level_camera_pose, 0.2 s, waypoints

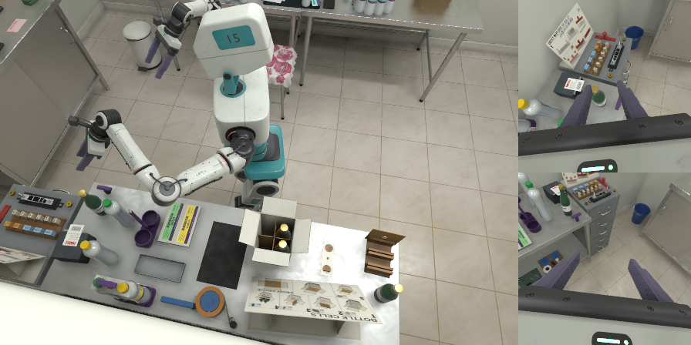R -472 941 1031, -59 71 -38, -53 0 85, 101. L -684 979 594, -68 71 -18, -25 0 97, 52. Base. Camera 1315, -2 88 48, 100 2 0
R382735508441571462447500585101 L329745398432571482475500597052 B500500500

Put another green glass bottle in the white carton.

R383735508440571462447500585101 L329744398432571482475500597052 B525501523
